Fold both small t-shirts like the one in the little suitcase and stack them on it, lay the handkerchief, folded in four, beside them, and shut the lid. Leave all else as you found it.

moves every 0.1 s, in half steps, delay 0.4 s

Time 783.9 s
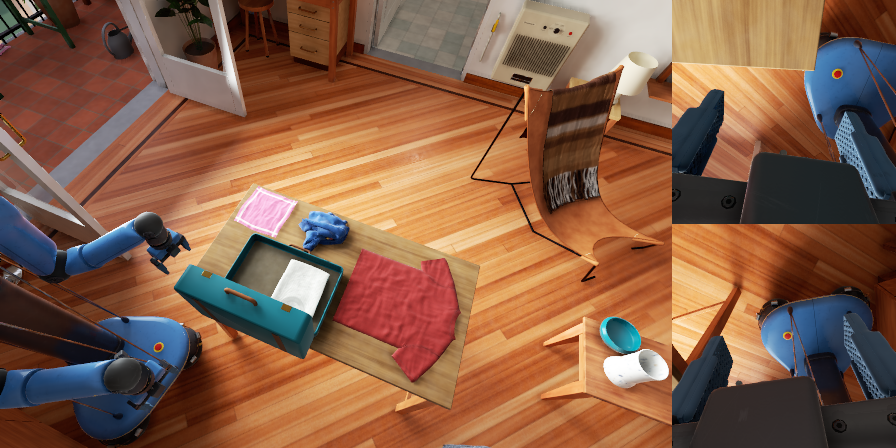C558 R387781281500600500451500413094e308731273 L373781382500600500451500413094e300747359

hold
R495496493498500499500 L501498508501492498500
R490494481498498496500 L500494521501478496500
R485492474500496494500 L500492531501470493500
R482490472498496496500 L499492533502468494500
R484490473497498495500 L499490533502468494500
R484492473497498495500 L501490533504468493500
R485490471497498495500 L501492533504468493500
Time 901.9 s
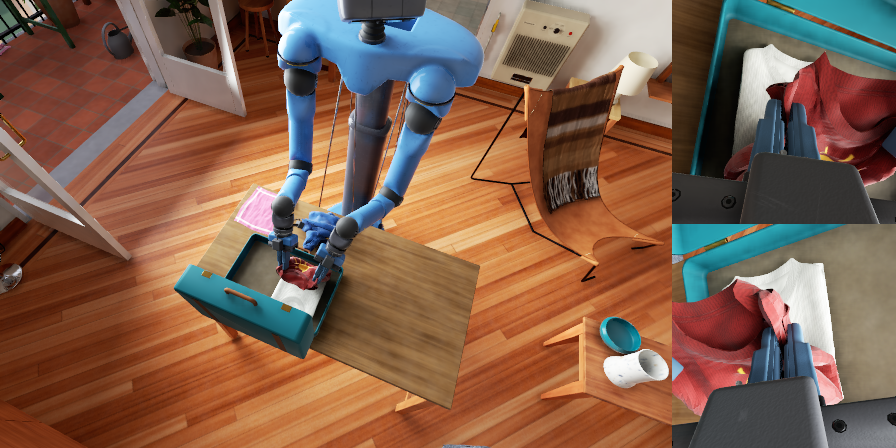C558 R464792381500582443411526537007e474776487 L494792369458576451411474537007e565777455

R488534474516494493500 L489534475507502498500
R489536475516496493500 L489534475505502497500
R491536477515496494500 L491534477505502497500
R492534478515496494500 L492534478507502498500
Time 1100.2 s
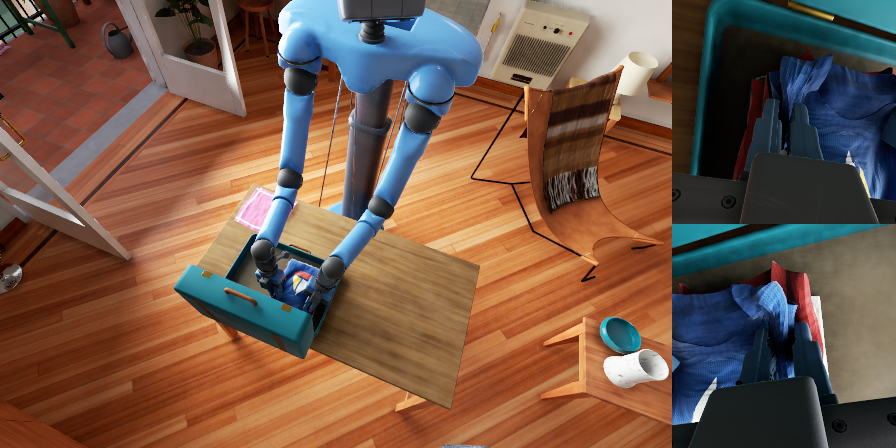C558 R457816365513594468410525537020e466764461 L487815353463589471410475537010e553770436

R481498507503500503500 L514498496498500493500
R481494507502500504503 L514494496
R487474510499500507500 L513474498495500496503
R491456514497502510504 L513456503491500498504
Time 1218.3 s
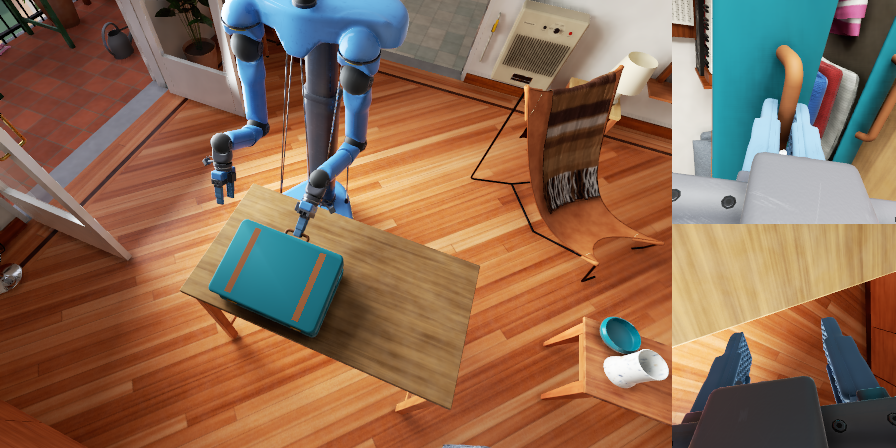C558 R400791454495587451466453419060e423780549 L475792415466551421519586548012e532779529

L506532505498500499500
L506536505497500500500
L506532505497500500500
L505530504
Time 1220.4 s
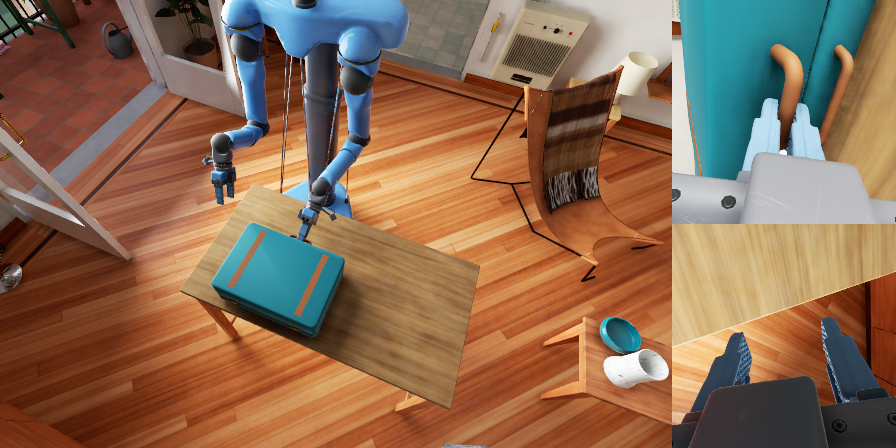C558 R400791454495587451466453419060e423780549 L476809418466546418517589543012e536777535

L503500497501500498515
hold
hold
hold
L500498503
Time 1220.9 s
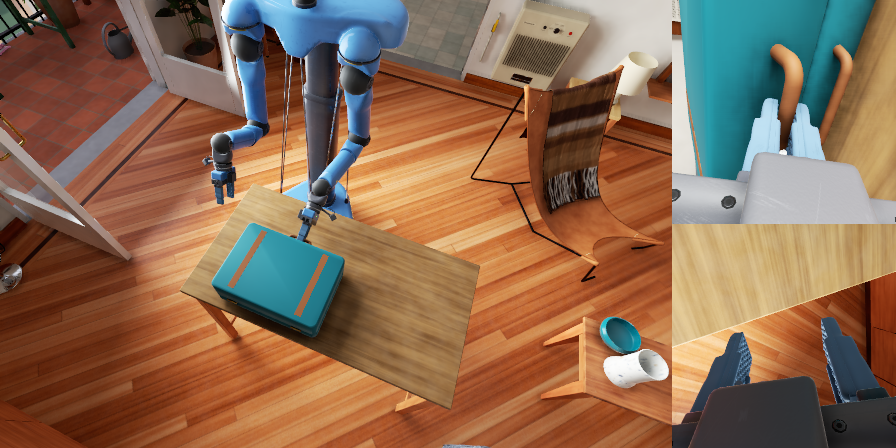C558 R400791454495587451466453419060e423780549 L476809418466546418517589543012e536777535

L504492511
L507488519500500500503
L511484530
L517476538501500498518
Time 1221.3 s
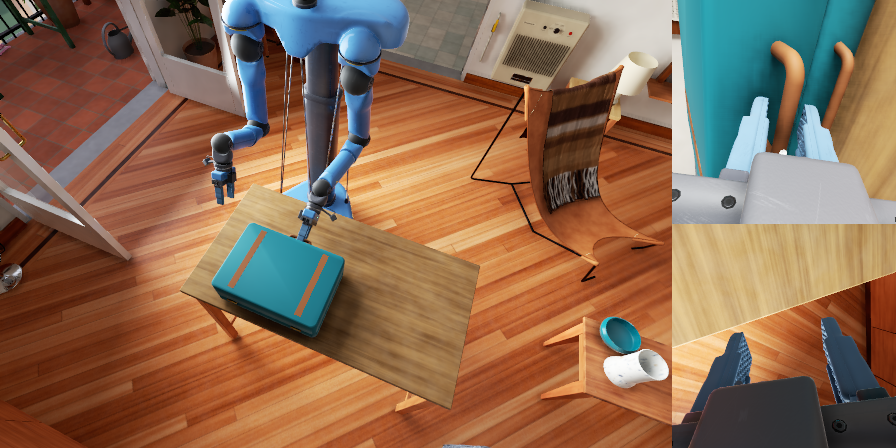C558 R400791454495587452466453418060e423780549 L477809417466547418517588543027e536777535

L526466540508502496500
L532458537519504496533
L534458531522506495500
L535460527522506495516
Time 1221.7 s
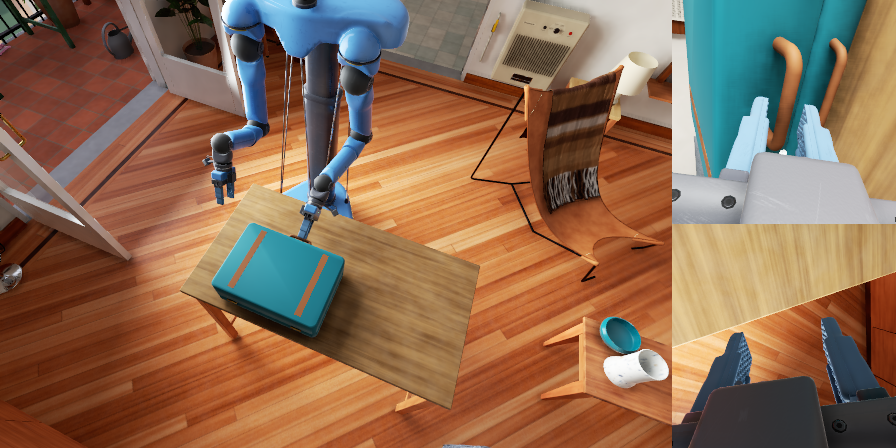C558 R400791454495587452466453419060e423780549 L479806423466547418517588544027e539776538

L536464520521506497500
L537466513520506498510
L538470508518506497500
L537474505518506497510
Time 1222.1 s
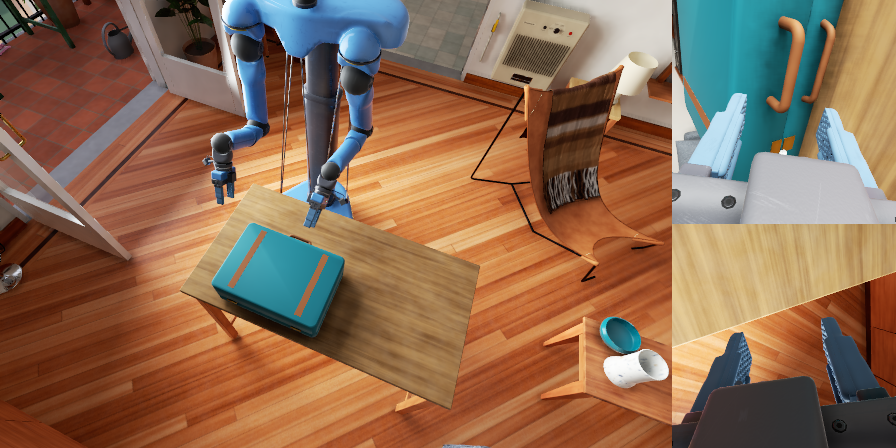C558 R400791454495587451466453419060e423780549 L486797431466559427522581554067e539774545

L537474503520504498500
L534476503518504497500
L521486502
L507494501503500500500
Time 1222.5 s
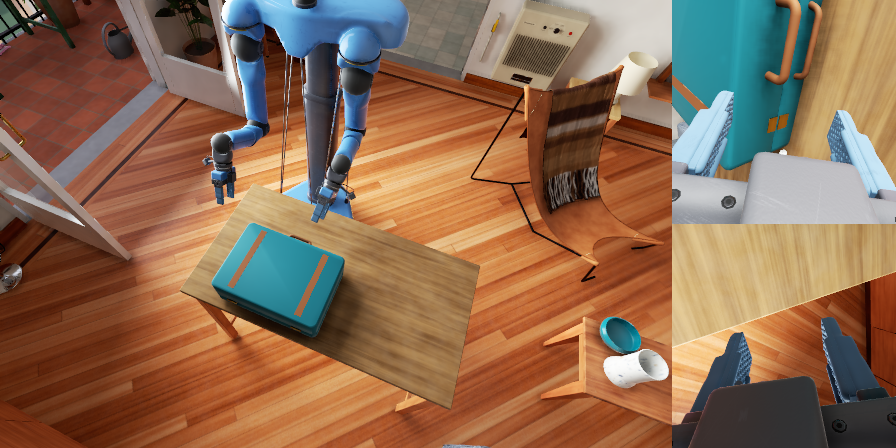C558 R400791454495587451466453419060e423780549 L494790434464569438527572564087e532775545

L502500501
hold
hold
hold
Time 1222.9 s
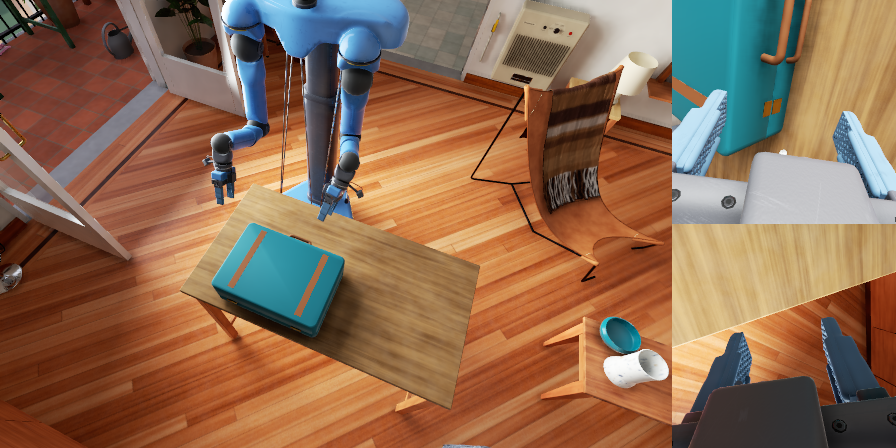C558 R400791454495587452466453418060e423780549 L500786434463576446529565571090e526777537

hold
hold
hold
hold
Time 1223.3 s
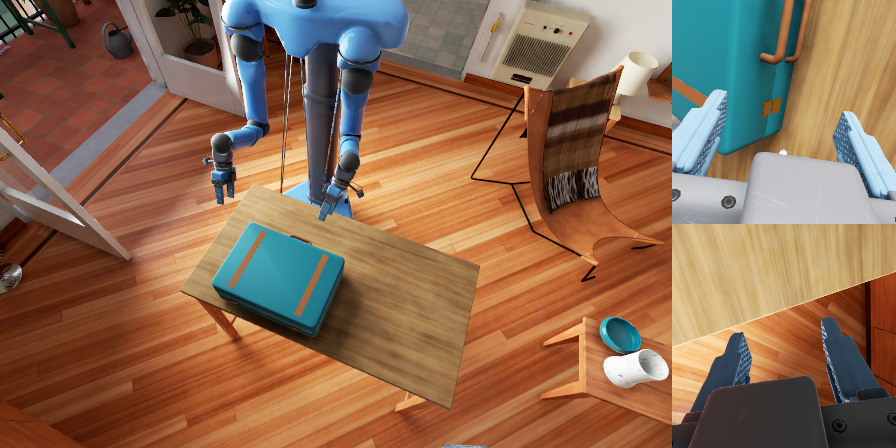C558 R400791454495587451466453419060e423780549 L500786434463576446529564571090e526777537

hold
hold
hold
hold
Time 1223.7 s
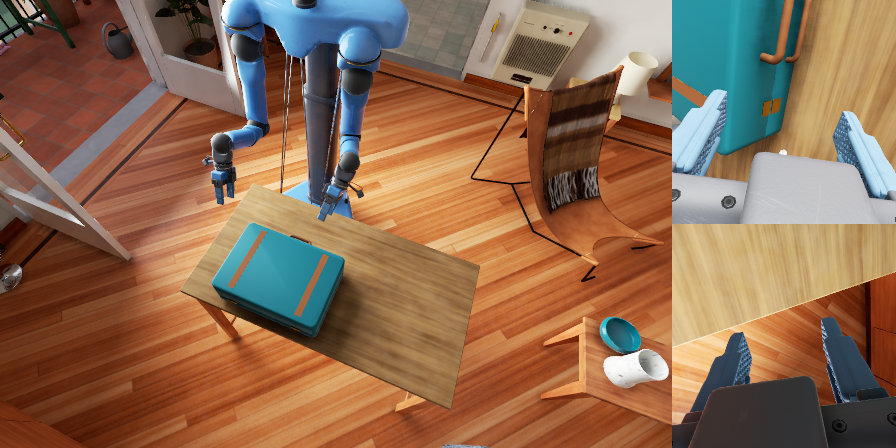C558 R400791454495587451466453419060e423780549 L500786434463576446529564571090e526777537

hold
hold
hold
hold
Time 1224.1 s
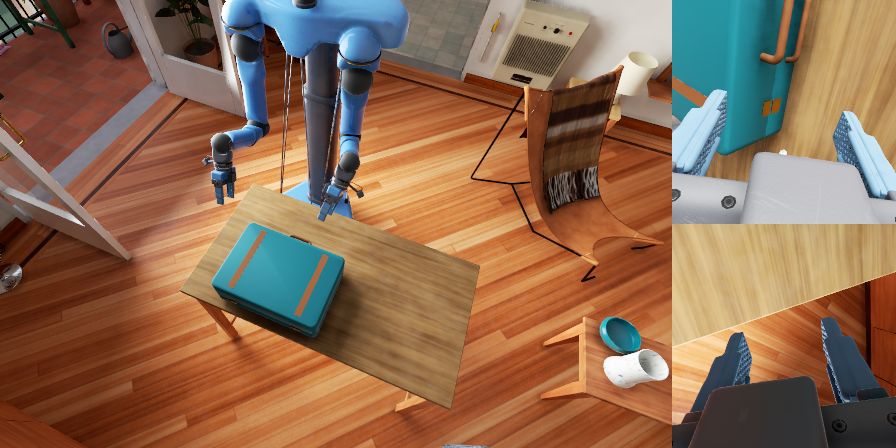C558 R400791454495587451466453419060e423780549 L500786434463576446529564571090e526777537

done
